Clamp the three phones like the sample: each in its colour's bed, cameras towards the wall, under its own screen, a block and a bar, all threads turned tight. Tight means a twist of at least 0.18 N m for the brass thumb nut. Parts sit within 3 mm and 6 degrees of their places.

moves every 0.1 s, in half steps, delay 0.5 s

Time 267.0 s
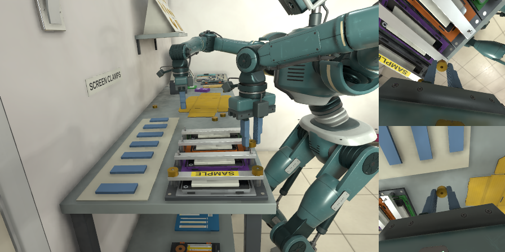C519 R488565496500600500482500598024e518505562 L536568400500600500592500539024e588497350

R502500427498384499500
R502500427498384499500
R500500426497384501500e494504432
R500500426497384501500
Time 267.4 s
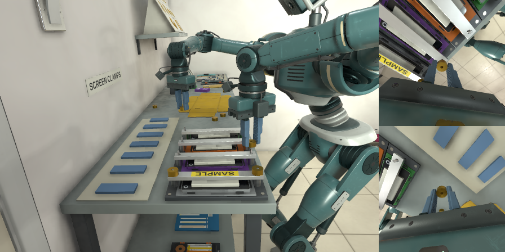C519 R488565480500600500415500552024e513507549 L536568400500600500592500539024e589497350

R500500426500384500500
R500500426500384500500
R500500426498382499500
R501500428498382499500
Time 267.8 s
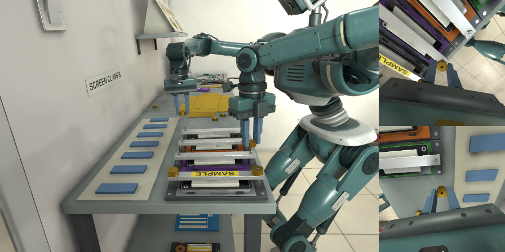C519 R488565465501600500404501471024e511509534 L535568400500600500592500539024e589497350

R501500428498384499500
R500500430498384499500
R501504437497390501500
R500516453499422502500
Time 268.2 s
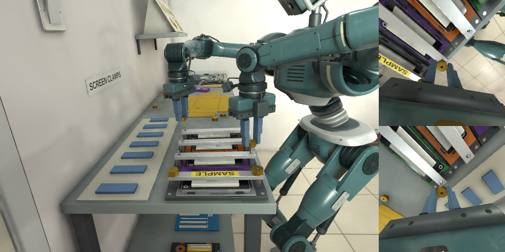C519 R488565451500600501449501414024e511511522 L535568400500600500592500539024e589497350

R500524469499458502500
R499518484500482500500
hold
hold
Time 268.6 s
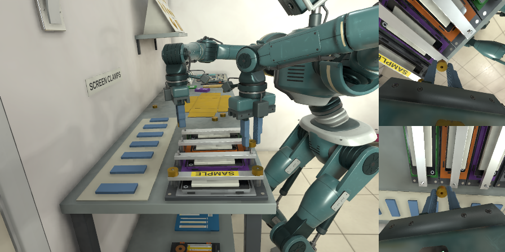C519 R488565434501600500540500408024e516514502 L535568400500600500592500539024e589497350

hold
hold
R500500500
hold
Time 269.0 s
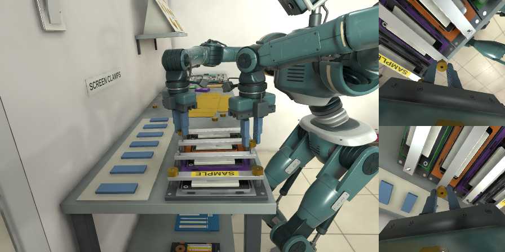C519 R488568429500600500564500423024e518516497 L535568400500600500592500539024e589497350

hold
R502502501 L500502500
R501504503 L502504501
R499506502 L501506503
R500508500 L501508503
R500508500500506500500 L502508501500506500500
R500506500499520502500 L501506498500520500500
R500504500499532502500 L500504500500532500500e501498498
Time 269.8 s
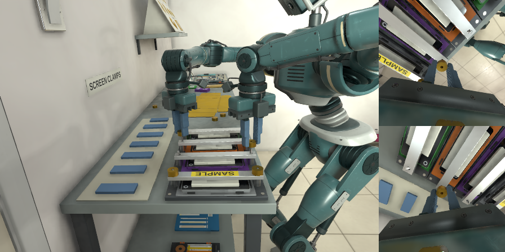C519 R488569429500600500564500423024e518516497 L535569400500600500592500539024e589497350

R500504500500536500500 L500504500499536502500
R500506500500528500500 L500506500499528502500
R501506498500514500500 L500506500500514500500
R500500500500498500500 L500500500500498500500
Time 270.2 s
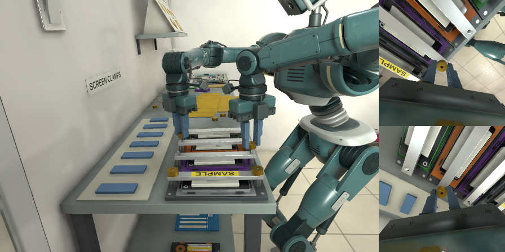C519 R488570429500600500562500421024e517517498 L536570401500600500593500536024e588498350

R500496500500498500500 L500500500500498500500
hold
hold
R500500500
